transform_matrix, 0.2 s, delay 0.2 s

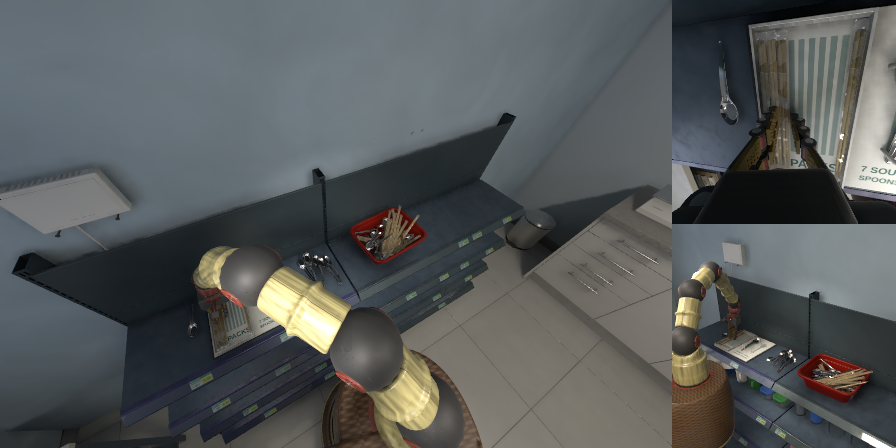R 463 572 33, -6 20 -98, 28 -94 -21, 20. Base. Camera 56 185 956, 65 -14 -75, -20 -98 1
matrix: 0.958 0.280 -0.062 0.463 0.287 -0.937 0.201 0.572 -0.002 -0.210 -0.978 0.033; gripper: 0.020
base: 0.000 0.000 0.000

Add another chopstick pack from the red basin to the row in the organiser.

matrix: 0.958 0.281 -0.061 0.462 0.287 -0.937 0.200 0.578 -0.001 -0.209 -0.978 0.045
